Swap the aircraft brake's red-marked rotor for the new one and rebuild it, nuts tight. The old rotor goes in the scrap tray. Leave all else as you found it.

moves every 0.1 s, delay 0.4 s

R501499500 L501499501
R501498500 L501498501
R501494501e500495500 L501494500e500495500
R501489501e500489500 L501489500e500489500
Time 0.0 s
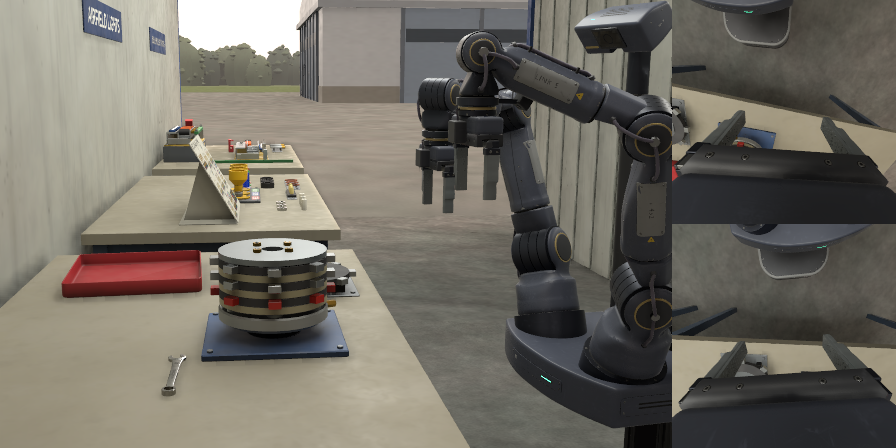C510 R553567665500600500523500403110e601519726 L559548587500600500524500403110e631520586

R501485501e500484500 L501485501e500484500
R501481500e500481500 L501481501e500481500
R501477500e499480500 L501477501e499480500
R501472500e499479499 L501472500e497479501
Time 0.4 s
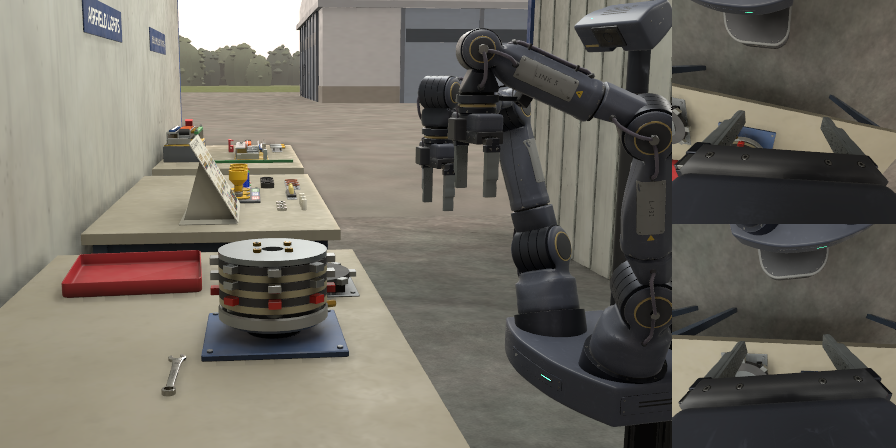C510 R553565665500600500524500403110e601518726 L559546587500600500524500403110e630520586

R501476501e500480499 L501476500e498480500
R501480501e500480500 L501479501e500480500
R501481501e500480500 L501480501e500480500
R501479500e500479500 L501478500e500479500
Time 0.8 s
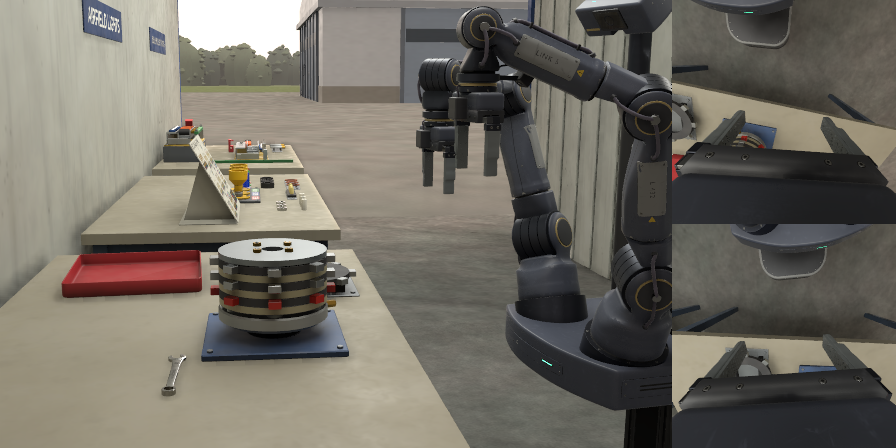C510 R553555665500600500523500403110e601510726 L559537587500600500523500403110e630511586

R501478500e500479500 L501478500e500479500
R501478501e500480500 L501479501e500480500
R501480501e500480500 L501480501e500480500
R501479500e500479500 L501479500e500479500
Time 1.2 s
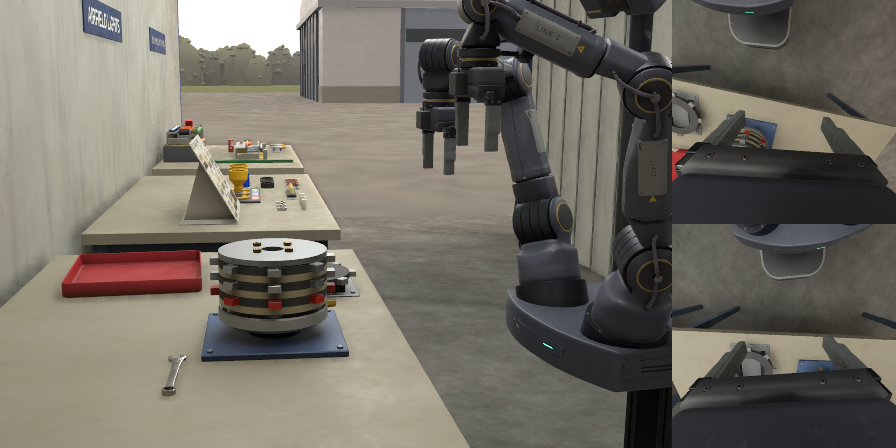C510 R553546665500600500523500403110e601501726 L559527587500600500523500403110e630503586

R501479500e500480500 L501479500e500480500
R501479500e500479500 L501479501e500479500
R501480501e500479500 L501480501e500479500
R501479501e500479500 L501479501e500479500
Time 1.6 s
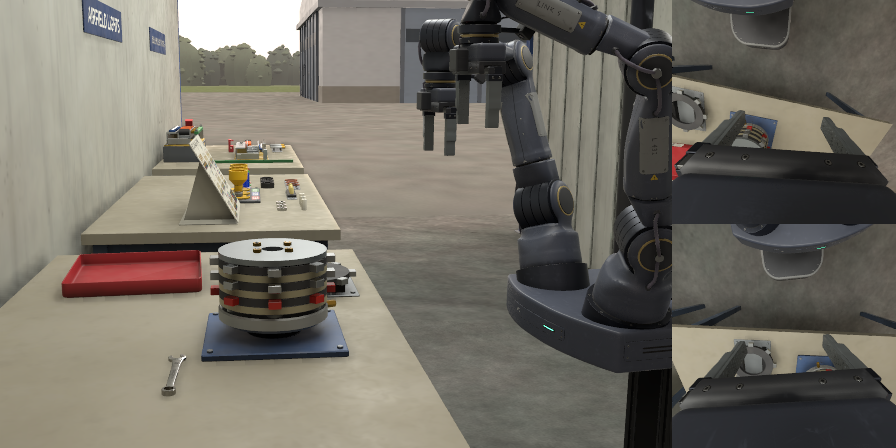C510 R553537665500600500524500403110e601491726 L559518587500600500524500403110e630493586

R501480501e500480500 L502480501e500480500
R501479500e499480500 L502478500e500480500
R501478500e499480500 L501478500e499480500
R501479501e500479500 L501479501e499480500
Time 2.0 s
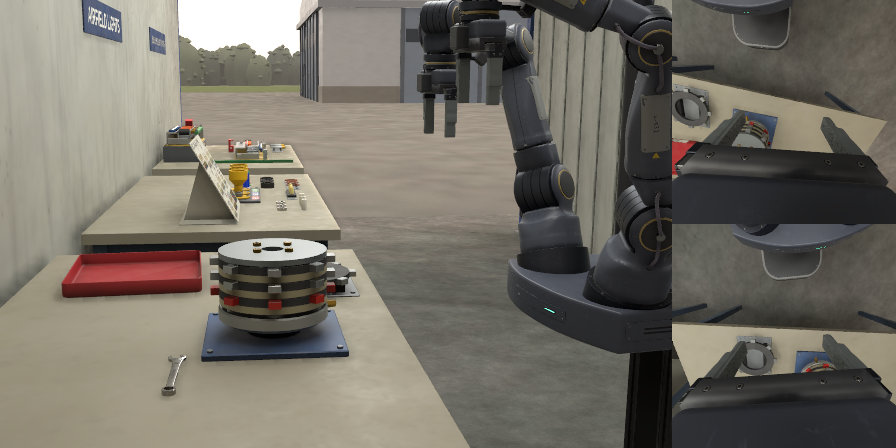C510 R553527665500600500524500403110e601482725 L559509587500600500523500403110e630484586

R501480501e500480500 L501480501e500480500
R501480500e500480500 L501479500e500480500
R501482500e500480500 L501482500e501480500
R501486501e500480501 L501486501e503480499
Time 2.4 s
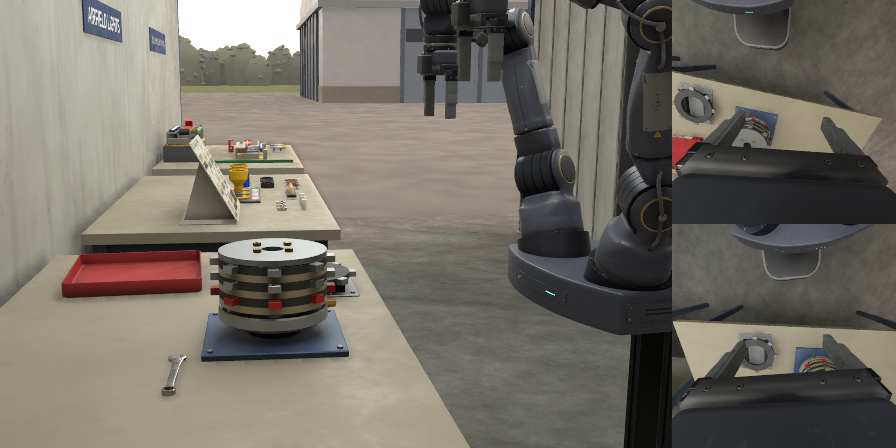C510 R553518665500600500523500403110e601473726 L559500587500600500523500403110e630475586

R501491501e500487501 L501491501e502486499
hold
hold
hold
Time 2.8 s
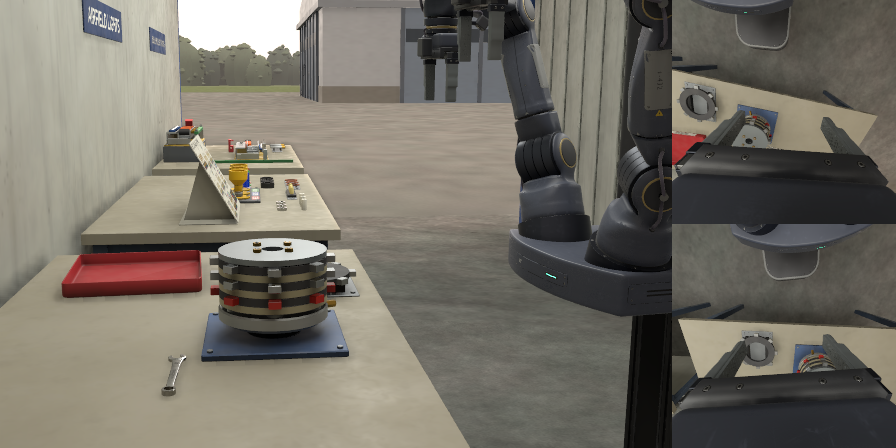C510 R553510665500600500524500403110e601464726 L559492587500600500524500403110e630466586

hold
L502498501
B505504499
B513510496
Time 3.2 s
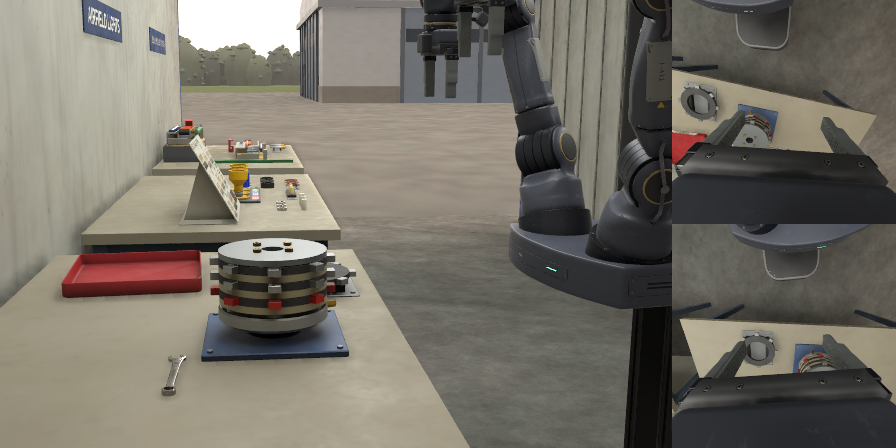C510 R553509665500600500523500403110e601461726 L559491587500600500524500403110e631462586

L499500498 B522517493
B531523490
B538529488
B543533487
B547536485
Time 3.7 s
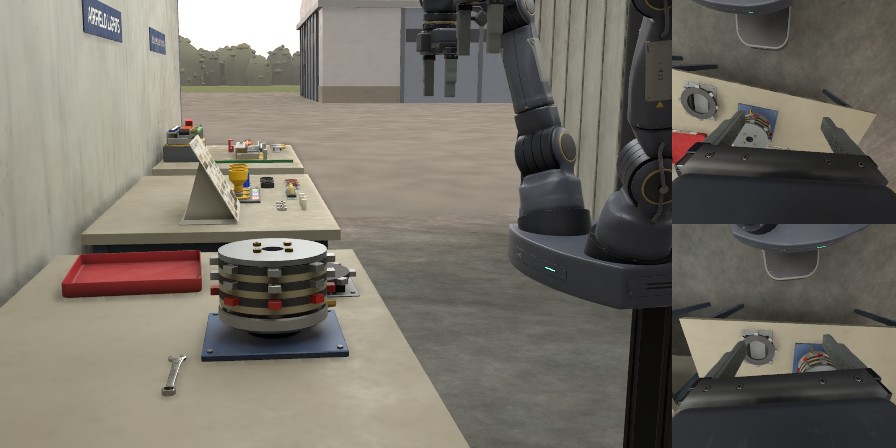C510 R552509664500600500523500403110e600461724 L557490586500600500523500403110e628463584

B551539484
B552539483
B552539484
B549537485
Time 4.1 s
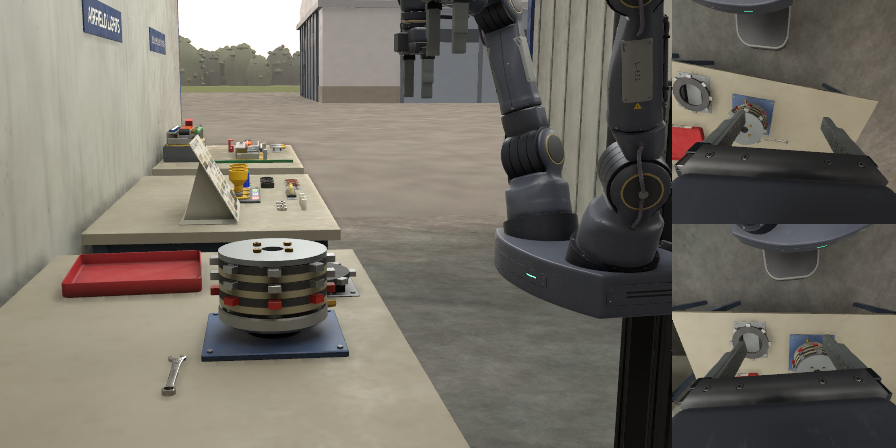C510 R538509651500600500520500402110e589461710 L541491573500600500520500402110e613463569

B545534486
B539530487
B532525489
R502499502 B524519492
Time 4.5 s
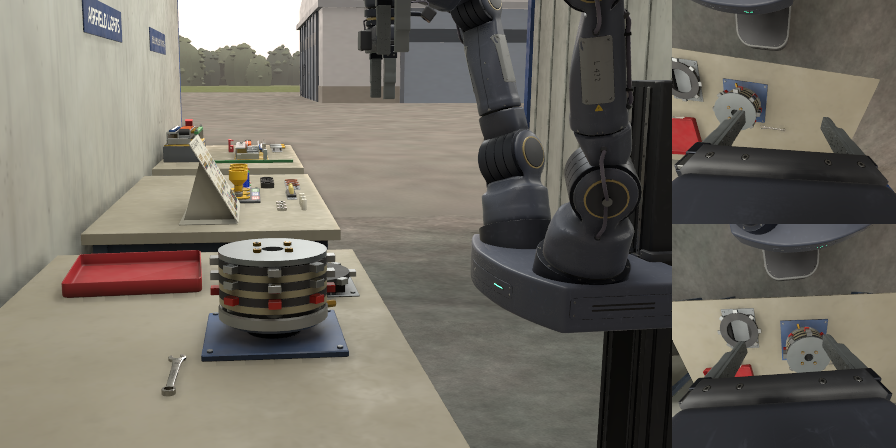C510 R520509634500600500515500401110e573461691 L518491556500600500515500401110e590463549

B516512495
hold
hold
hold
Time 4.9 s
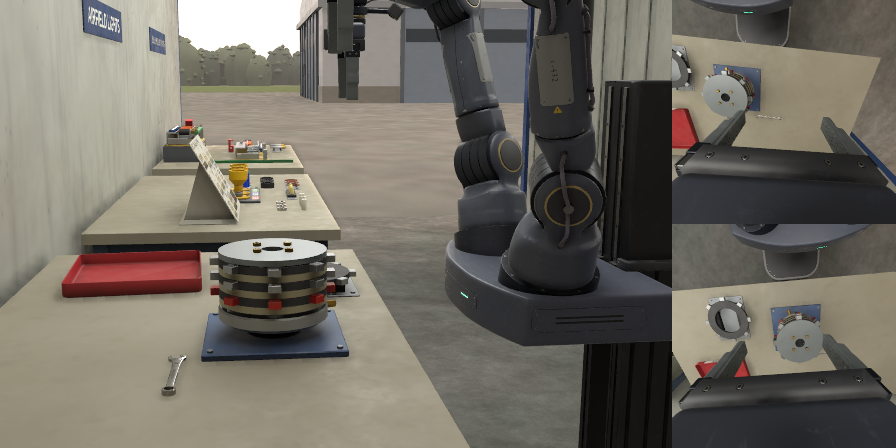C510 R504509622500600500511500401110e560461677 L500491544500600500511500401110e572462534

hold
hold
hold
hold
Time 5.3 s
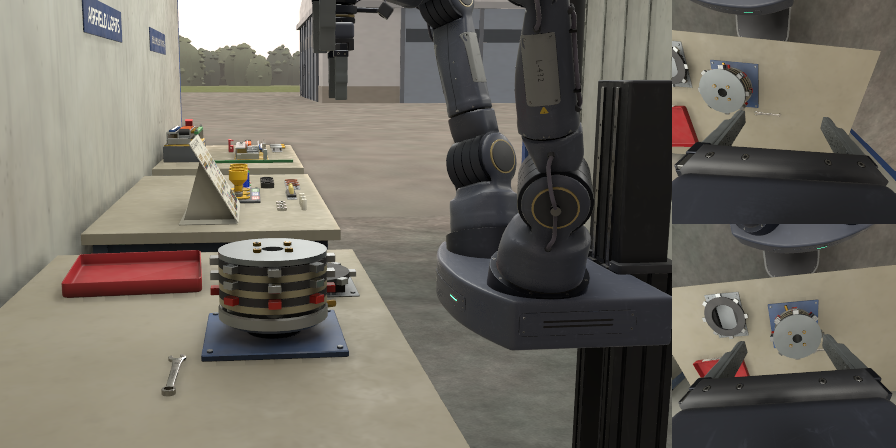C510 R501509620500600500510500400110e558461674 L496490542500600500510500400110e567462531

hold
R496508508500493500460 L499508508500510500460
R489519516500485500460 L496518516500523500460
R483527525500478500460 L494528525500534500460
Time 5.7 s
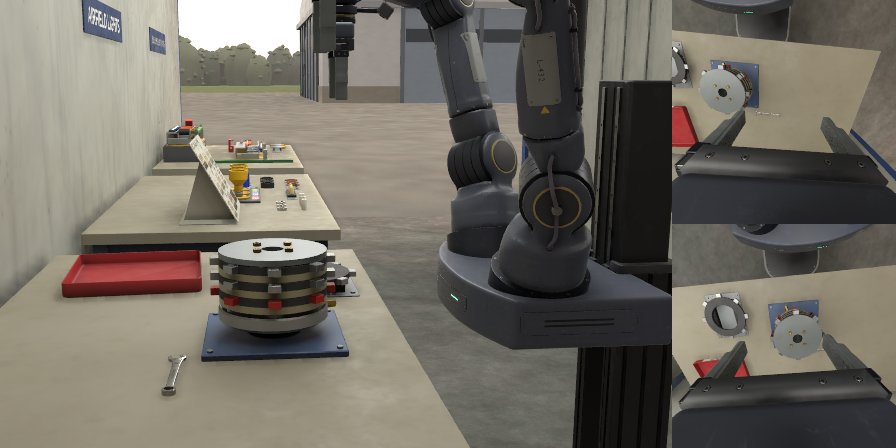C510 R501509620500600500510500400110e557461674 L496491542500600500510500400110e567463531

R480533530500473500460 L493535531500542500500
R478536532500471500460 L492537533500546501460
R478535531500471500460 L492537533501546501460
R478535532500470501467 L492539534501547500460
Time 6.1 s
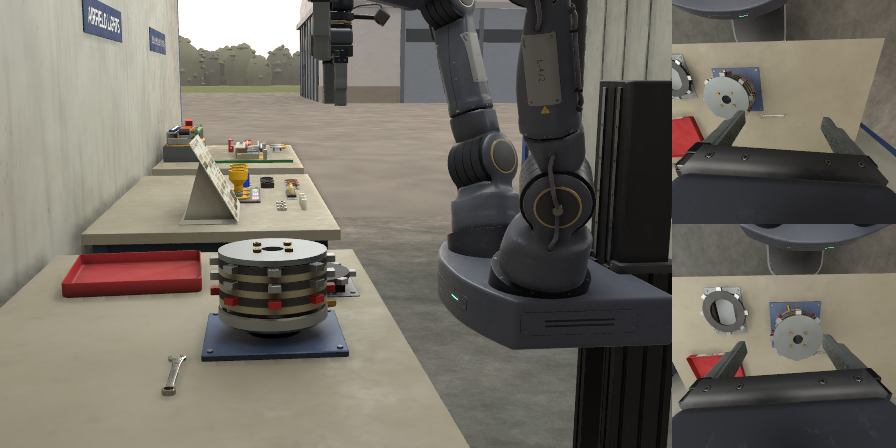C510 R499513623500600500521500402106e557461675 L495494545500600500493500400110e567463531

R478536532500470501500 L491538534500548500460
R479535531500471500500 L492537533500547500460
R478535531500471500500 L492538533500546500471
R478535531500471501500 L492538533501546501500
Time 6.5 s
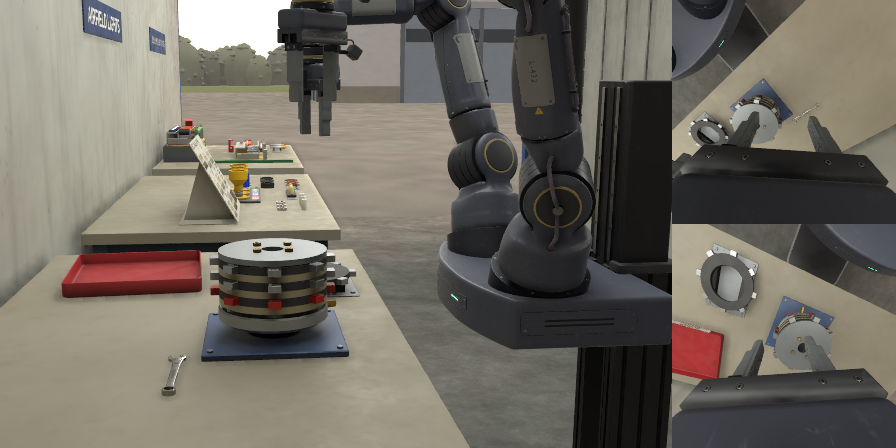C510 R489528637501600500559500419052e555462677 L491511559500600500433500426070e564463532

R478536531500470501500 L492538533501547501500
R479535530500471501500 L492537532500547500500
R479533530500472501500 L492538533500548500500
R483526524500477500500 L492538533501547501500
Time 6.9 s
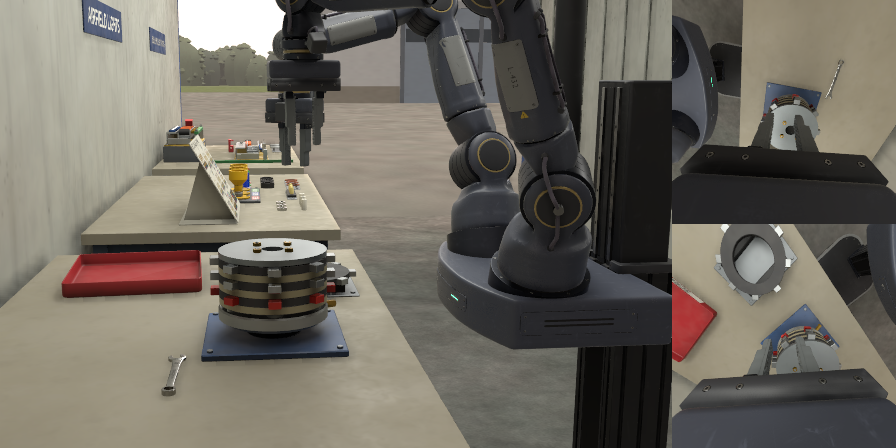C510 R479545651501600500588499453033e549465679 L487528574501600500401501489022e554466534

R490518515500484500500 L492537530501545501500
R495509508500492501500 L494536525500543500500
L497532517500537500500
L499527508501529500500
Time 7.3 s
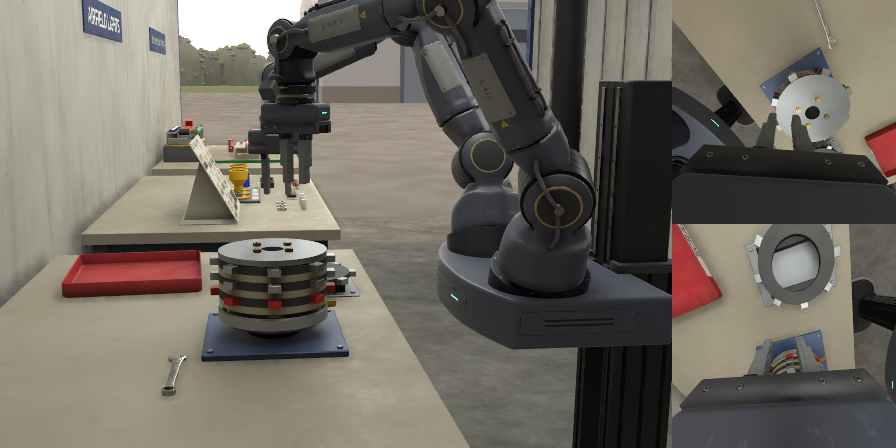C510 R469561665500600500600500496033e538470682 L483546589501600500419501559021e540472538

L500520501501521501500
L501511499501511501500
L502503499500503500500
L501499500500500500500
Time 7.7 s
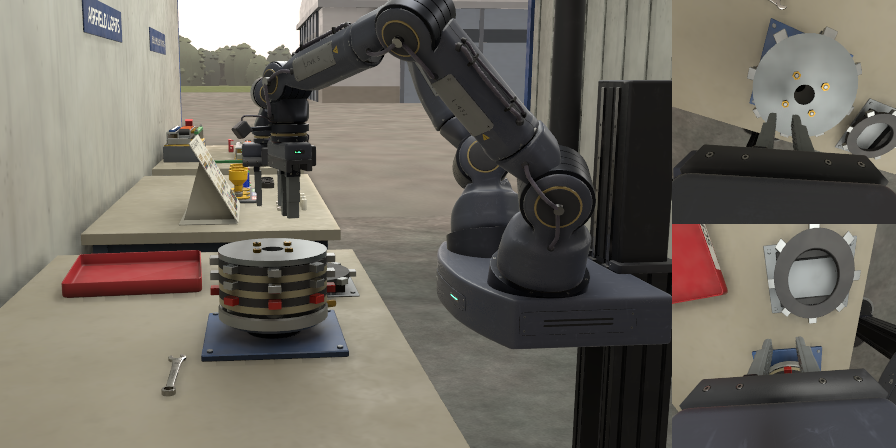C510 R465566669500600499599500510033e535472683 L480562600501600499470501595021e528480543

L501499500
hold
hold
R502499499 L502498499
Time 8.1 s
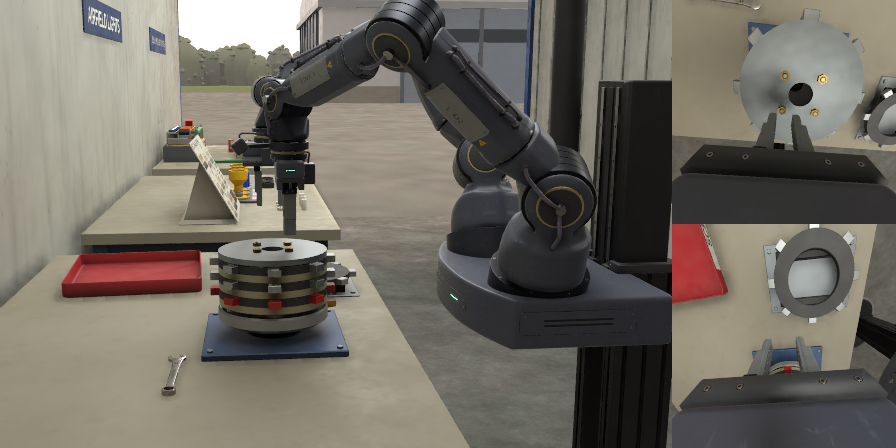C510 R466566669500600500600500510033e535472683 L480568601500600500490500599021e525483542

R502498498 L502498498
hold
hold
hold
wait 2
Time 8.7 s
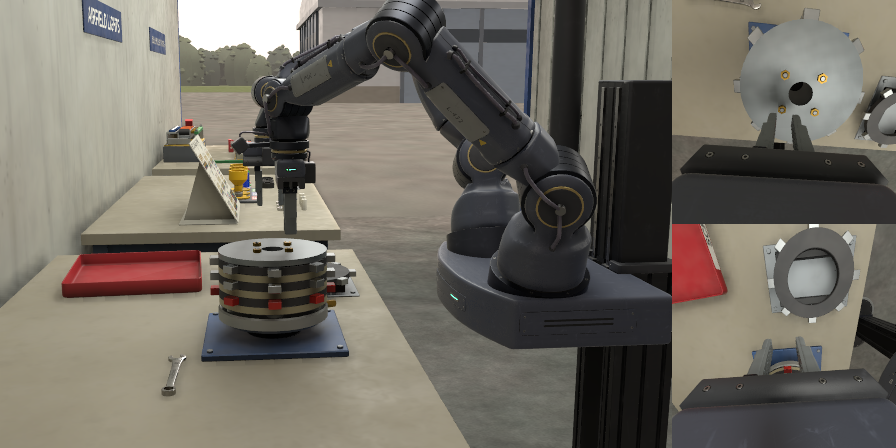C510 R466565669500600500600500510033e535472683 L480567600500600500489500599021e525483542

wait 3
L500506498
L499513497
L500515498
L501513499
L501510499
L501508499
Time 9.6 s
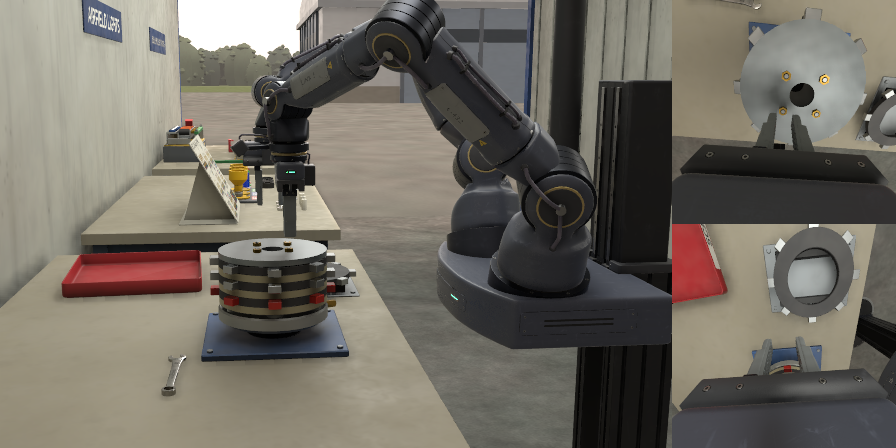C510 R466565669500600500600500510033e535472683 L480569600500600500489500599021e525483542

L501504499
hold
hold
L501499499500501501488
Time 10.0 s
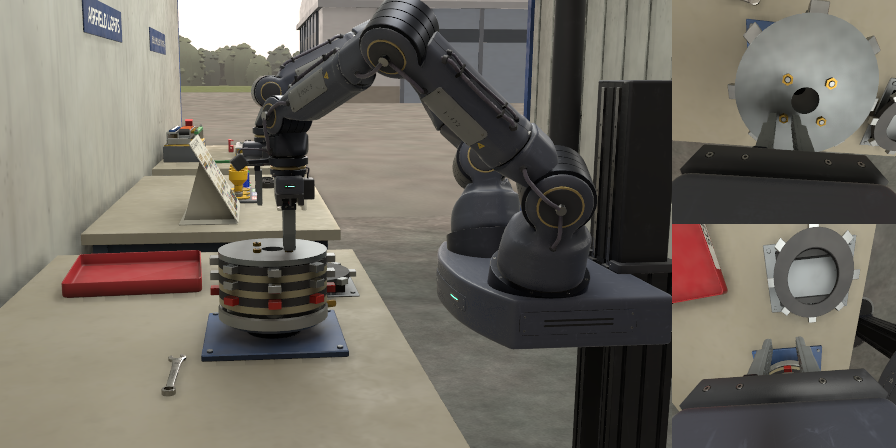C510 R466565669500600500600500510033e535472683 L479575600500600500489500599021e523485542

hold
L501499500500500500500
hold
hold
L501500500500500500495
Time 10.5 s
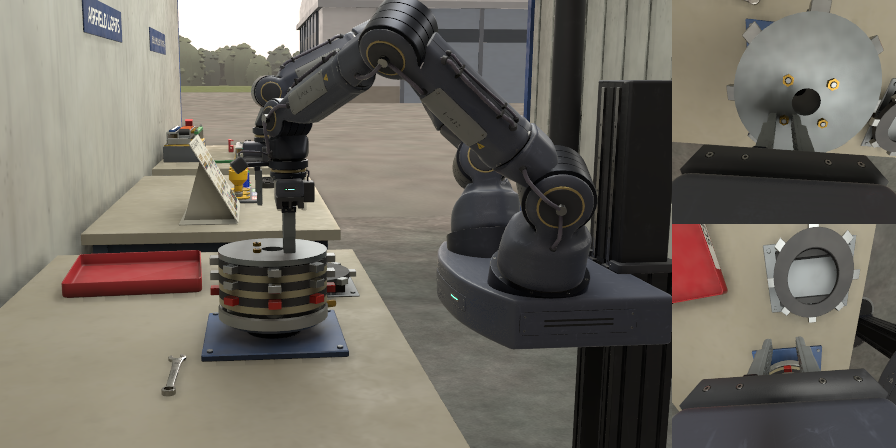C510 R466565669500600500600500510033e535472683 L479575600500600500490500599021e523486542

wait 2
L501500500500476500504
L501500500500452500500
L501500500500444500500
L501500499500443500500
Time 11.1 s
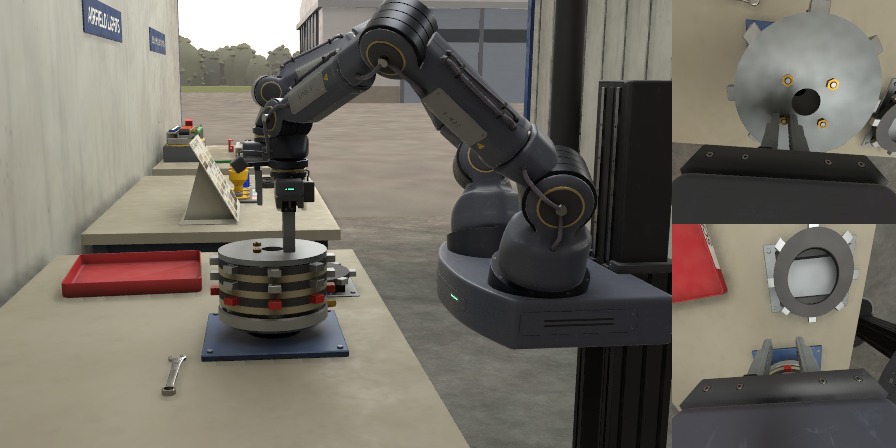C510 R466565669500600500600500510033e535472683 L479575600500600500490500599012e523486542

L501500499500442500500
L501500499500443500500
L501500499500443500500
L502500499499442500500
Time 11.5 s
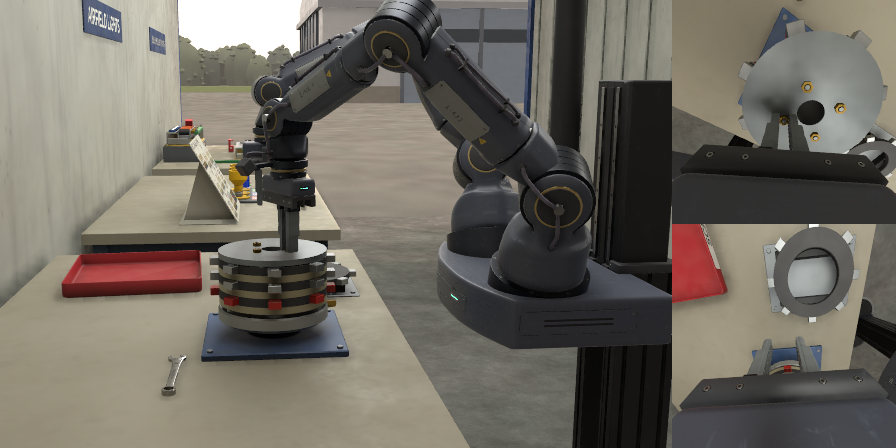C510 R466565669500600500600500510033e535472683 L479575600500600500438500578012e525483546

L502500499499443500500
L502500499500443500500
L502500499500443500500
L502500500500442500500
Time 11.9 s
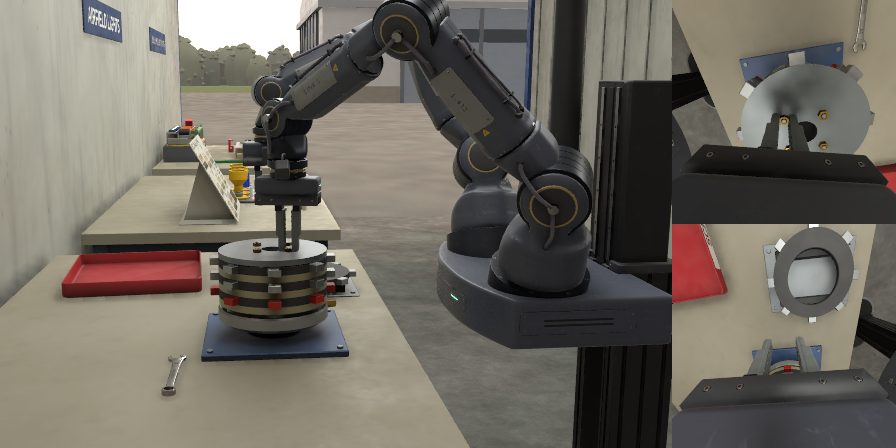C510 R466565669500600500600500510033e535472683 L479575600500600501400500502012e528479551

L502500500500444500500
L502500500500443500500
L502500500500444500500
L502500500500443500500
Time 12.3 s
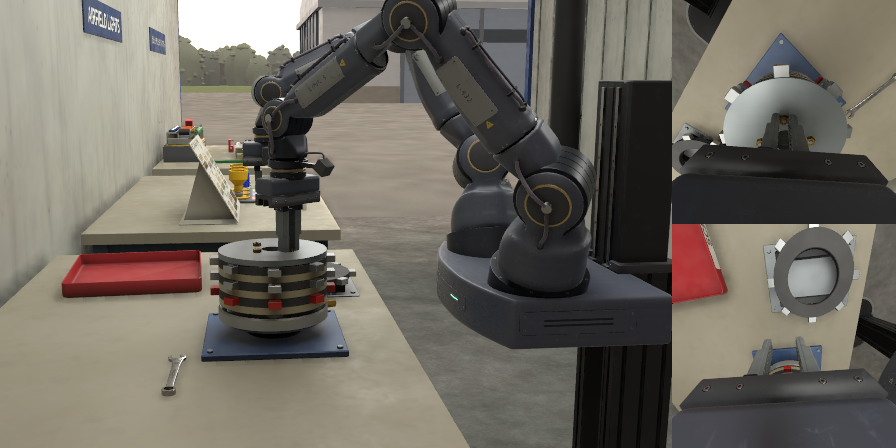C510 R466565669500600500600500510033e535472683 L479575600500600500435500424012e532475558

L502500500500442500500
L502500500500443500500
L502500500500443500500
L502500500500444500500
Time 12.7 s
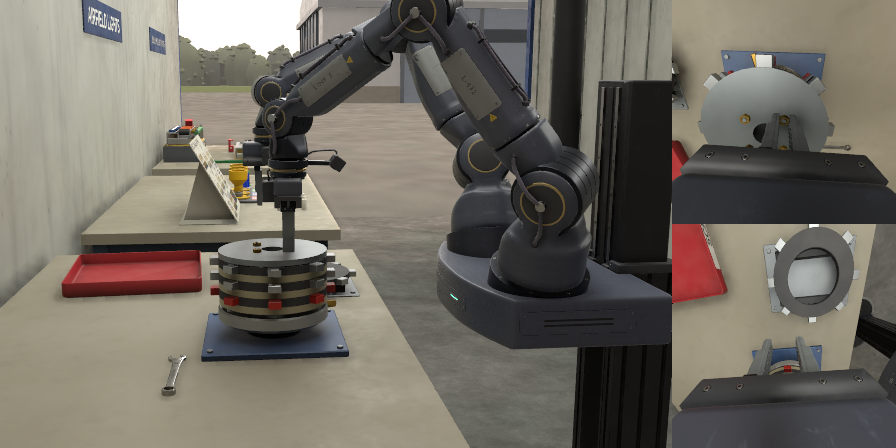C510 R466565669500600500600500510033e535472683 L479575600500600500515500401012e536473565

L502500500500442500500
L502500500500442500500
L502500500501444500500
L502500500500448500510
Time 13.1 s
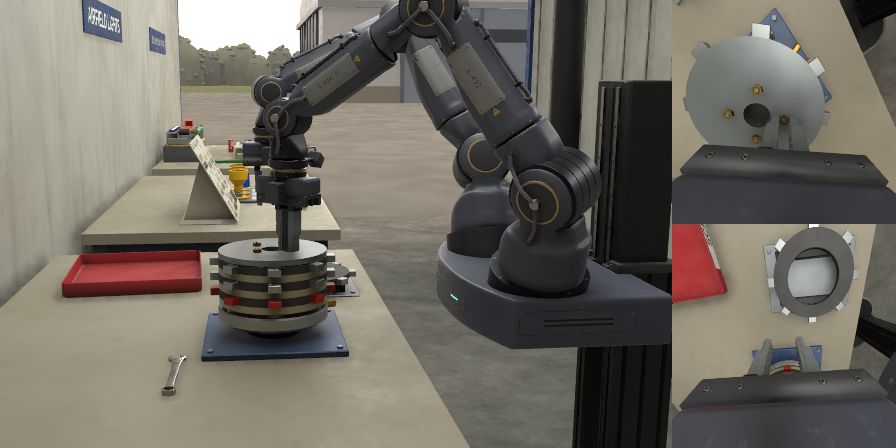C510 R466565669500600500600500510033e535472683 L479575600500600500585500448012e539473574

L501500500500468500507
L501500500500489500500
hold
hold
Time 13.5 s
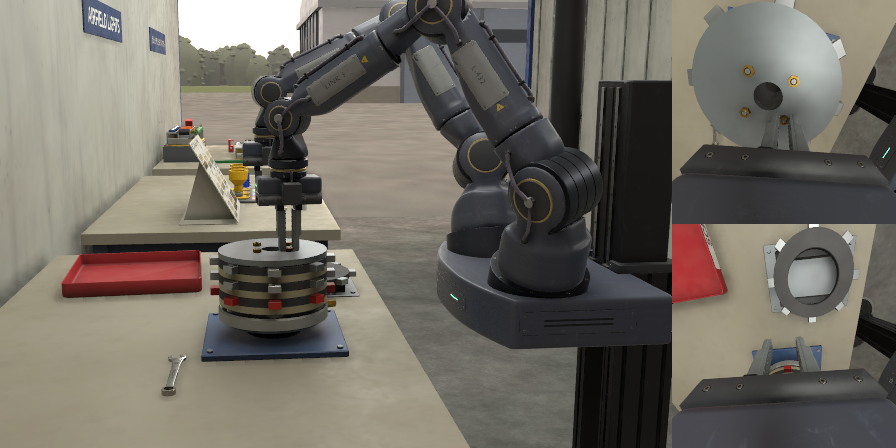C510 R466565669500600500600500510033e535472683 L479575600500600500594500533012e543473583

L501499499
L501499499500504500500
L501499499500524500500
L501499499500546500500
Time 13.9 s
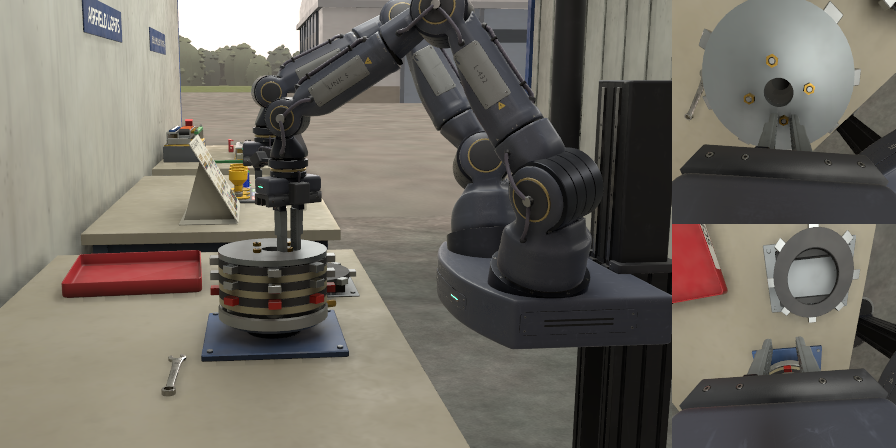C510 R466565669500600500600500510033e535472683 L479575600500600500581500559019e544474586

L501499498501556500500
L501499499501558500500
L501499499500556500500
L501499499500557500500
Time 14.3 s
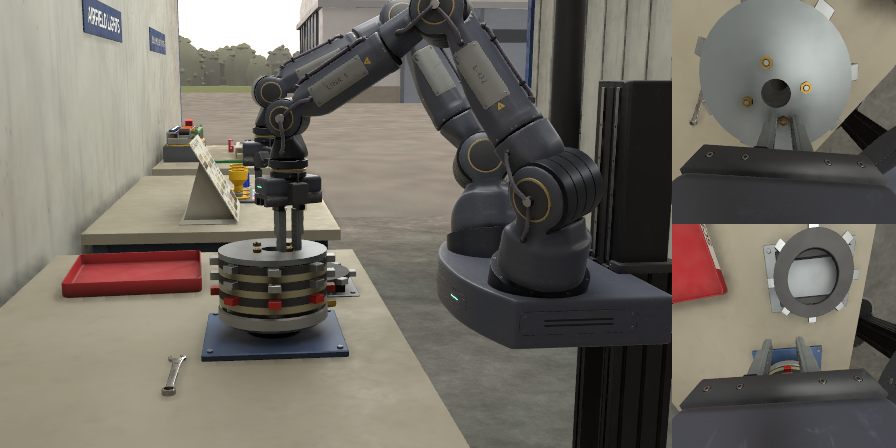C510 R466565669500600499600500510033e535472683 L479575600500600500589500545019e543474584

L502500499500556500500
L501500500500558500500
L501499500500556500500
L501499499501557500500
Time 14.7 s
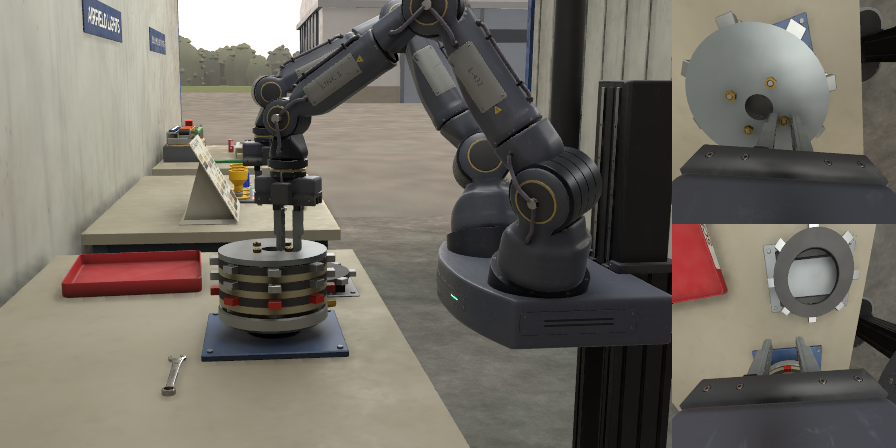C510 R466565669500600499600500510033e535472683 L479575600500600500592500461019e540473575

L501500499501556500500
L501500499500557500500
L502499499500557500500
L502499499500557500500
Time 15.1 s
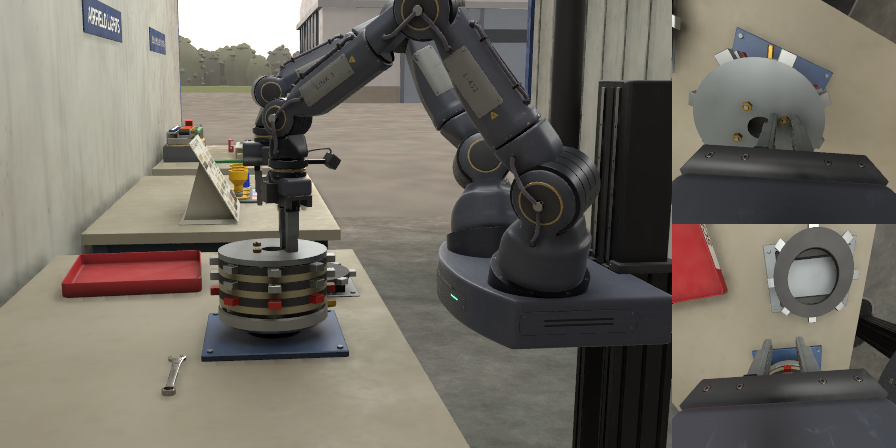C510 R466565669500600499600500510033e535472683 L479575600500600500530500404019e536473567

L501499499500557500500
L501500499500557500500
L501500500500556500500
L501500500500557500500
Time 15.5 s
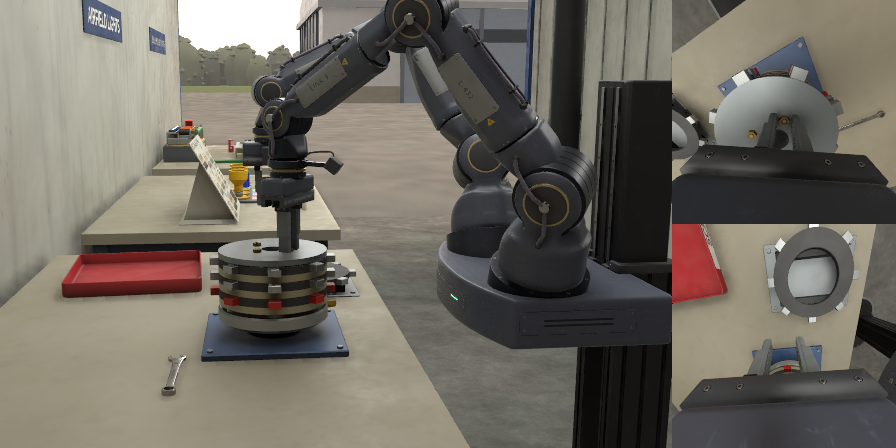C510 R466565669500600499600500510033e535472683 L479575600500600500446500416019e533475559

L501499499500558500500
L501499499500558500500
L501499500501558500500
L501500500501557500500
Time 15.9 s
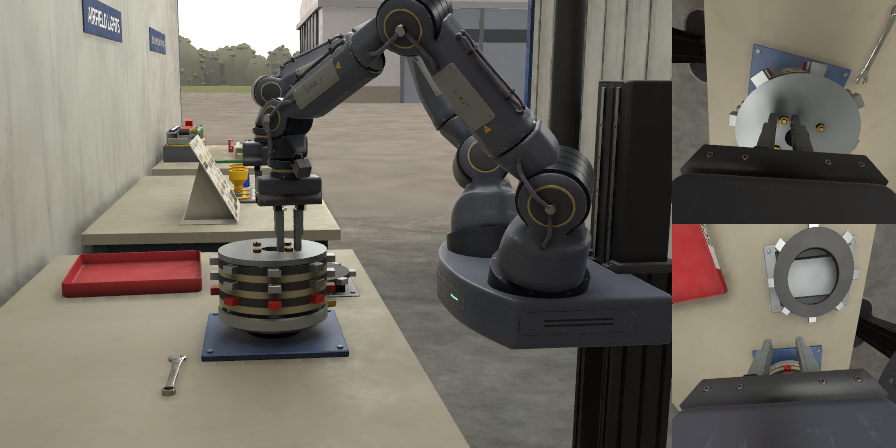C510 R466565669500600500600500510033e535472683 L479575600500600500401500486019e529478553

L501500499500557500500
L502500499500553500490
L501499500500532501500
L501499499500511501500
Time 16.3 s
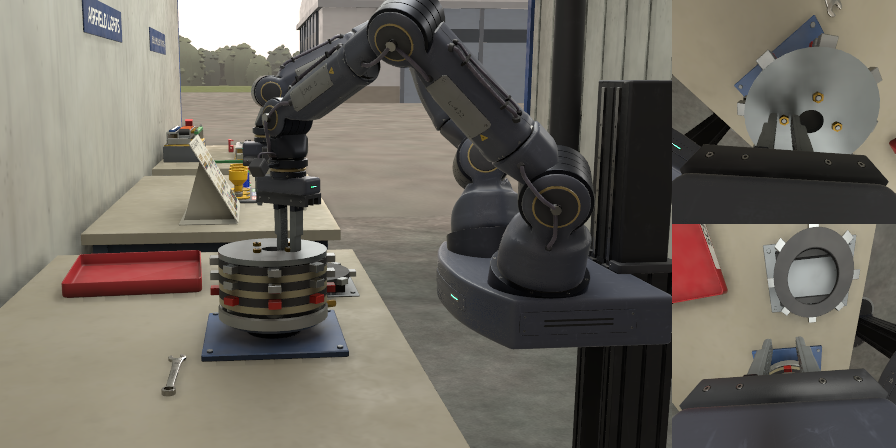C510 R466565669500600499600500510033e535472683 L479575600500600500426500567019e526482546

hold
hold
L501499500500500500495
hold
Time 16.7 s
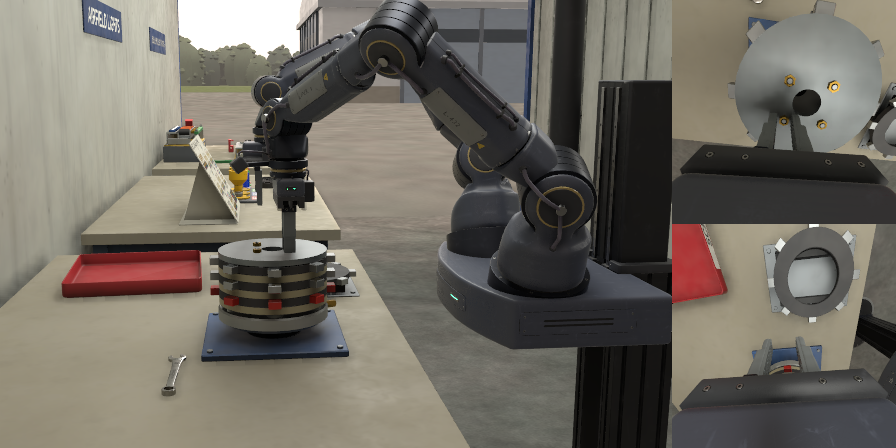C510 R466565669500600500600500510033e535472683 L479575600500600500488500599019e523485542

hold
L501499500500496500504
L501499500500475500500
L501499500500454500500
L501499500500445500500
L501499499500442500500
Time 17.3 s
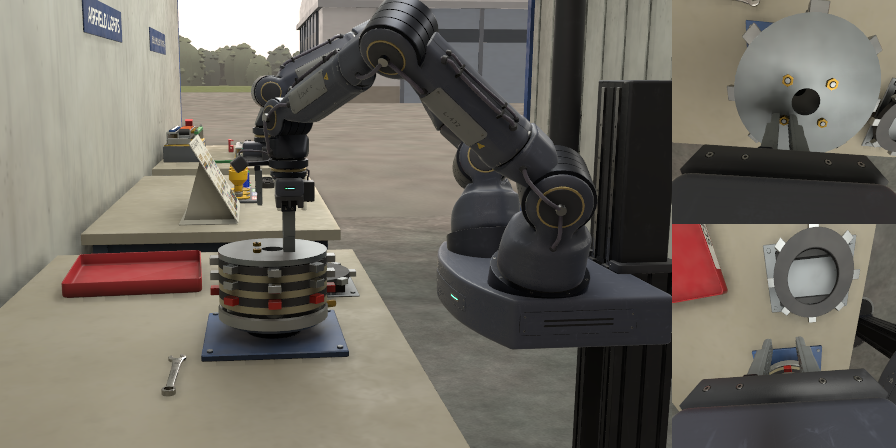C510 R466565669500600500600500510033e535472683 L479575600500600500490500600012e523485542

L501499499500443500500
L501499499500443500500
L502499499500444500500
L502499499500443500500
